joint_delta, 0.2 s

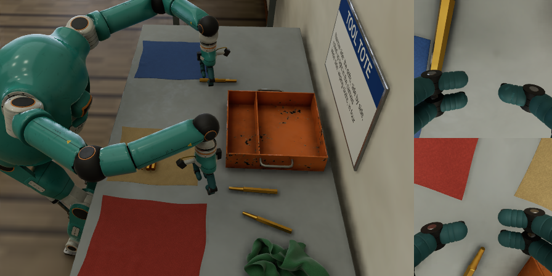R joints 114 62 -67 67 92 -99 -89, 639 -275 60, -1 0 -100, -50 87 0, 28, tips 0 -23 130, 12 22 131, -12 22 131. L joints 115 70 -72 90 -82 94 -21, 570 232 53, 0 -1 -100, 37 -93 0, 28, tips 0 23 130, 12 -22 131, -12 -22 131. Torso joints 336. Base. Camera 760 -1021 1022, -11 69 -71, 99 15 0

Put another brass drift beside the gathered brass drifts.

R500500500500500500500499t500500500i500500500m500500500 L484514504456488496360500t500501500i500500500m500500500
